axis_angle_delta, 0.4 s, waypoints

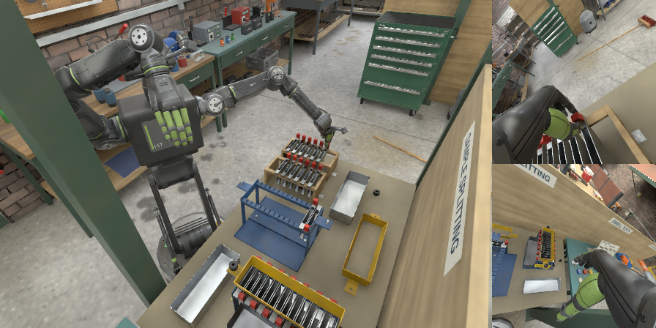R 427 10 625, 0 0 -100, 100 0 0, 96, tips 15 -12 123, 21 106 124, 4 106 125, -13 107 122, -28 104 102. L 198 773 126, 0 0 -100, 49 -87 0, 4, tips 15 -32 124, 16 -59 126, 7 -44 74, -10 -40 66, -21 -39 59. Base. Camera 1046 -87 1024, -68 31 -67, 45 89 -5

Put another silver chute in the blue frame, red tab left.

right position: 0.0 0.0 0.0; rotation: -0.98 -0.21 0.01 0.1
left position: 0.0 0.0 0.0; gripper: 0.0; thumb: 0.1 -1.1 -0.3; index: 0.1 1.0 -0.4; middle: 0.0 0.0 -0.2; ring: 0.0 0.0 -0.3; little: 0.0 0.0 -0.3
base: 0.0 0.0 0.0
